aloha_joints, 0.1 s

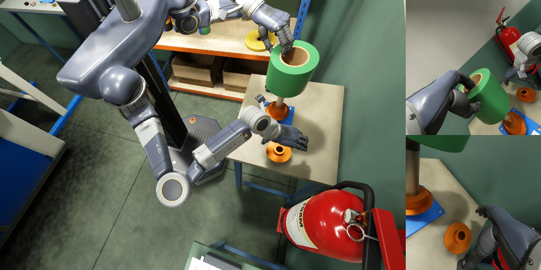R joints 39 75 -85 95 53 -66 39, 557 -102 123, 0 0 -100, 95 33 0, 96, tips 16 -21 118, 21 115 118, 4 116 120, -12 116 116, -28 113 96. L joints 41 78 -45 124 57 -90 39, 463 96 359, 38 -18 -91, -82 38 -42, 29, tips 15 -26 124, 23 -70 126, 7 -69 127, -10 -43 56, -22 -42 50. Torso joints 472. Base. Camera 497 -450 835, -30 36 -88, 92 35 -17
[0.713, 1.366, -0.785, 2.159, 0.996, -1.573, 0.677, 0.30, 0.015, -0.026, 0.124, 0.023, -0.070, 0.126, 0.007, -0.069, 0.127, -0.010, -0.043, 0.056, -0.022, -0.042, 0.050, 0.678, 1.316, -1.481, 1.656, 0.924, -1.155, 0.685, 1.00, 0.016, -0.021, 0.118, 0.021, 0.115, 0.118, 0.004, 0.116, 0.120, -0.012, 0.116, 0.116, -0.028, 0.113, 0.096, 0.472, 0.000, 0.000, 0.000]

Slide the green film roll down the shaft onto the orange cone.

[0.787, 1.208, -0.911, 2.261, 0.841, -1.461, 0.659, 0.14, 0.019, -0.058, 0.112, 0.022, -0.053, 0.121, 0.006, -0.051, 0.118, -0.010, -0.043, 0.056, -0.022, -0.042, 0.050, 0.679, 1.317, -1.480, 1.659, 0.925, -1.157, 0.685, 1.00, 0.016, -0.022, 0.118, 0.021, 0.115, 0.118, 0.004, 0.116, 0.120, -0.012, 0.116, 0.116, -0.029, 0.114, 0.095, 0.471, 0.000, 0.000, 0.000]
